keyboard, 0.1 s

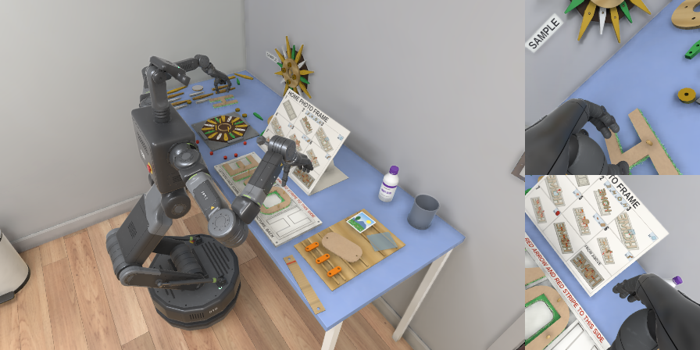R 116 860 983, 0 100 -1, 63 1 78, 96, tips 15 -12 123, 21 106 124, 4 106 125, -13 107 122, -28 104 102. L -236 992 1903, 0 100 -1, -91 0 -41, 40, tips 15 -19 124, 24 -74 125, 6 -74 125, -10 -40 66, -21 -39 59. Base. Camera 1068, 0 66 75, 100 0 0

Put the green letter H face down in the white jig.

L> f12 i1
